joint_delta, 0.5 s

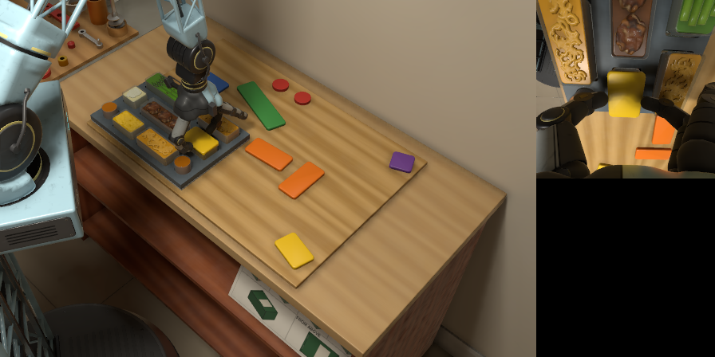R joints -39 46 -3 126 8 8 -2, 461 295 67, 1 -1 -100, 86 52 0, 51, tips 0 -40 165, 30 124 158, 0 34 161, -30 126 155. Torso joints 642. Base. Camera 280 -861 1243, 20 63 -75, 96 -28 2

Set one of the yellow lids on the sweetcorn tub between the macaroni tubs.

R500497500502500500500502t500499501i500501499m500501502r500500500 B500500500
